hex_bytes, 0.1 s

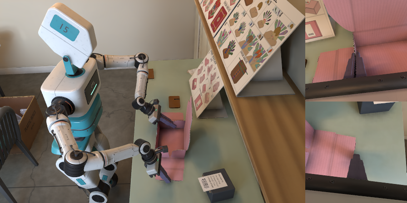R 10 1155 826, 42 91 -5, -9 -1 -100, 0. L 63 1142 1201, 76 64 -7, -8 0 -100, 2. Base. Camera 1171, -3 62 78, 100 6 0

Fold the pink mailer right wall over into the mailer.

80C8007E4800800800FCE800800800800800800FFF800800800
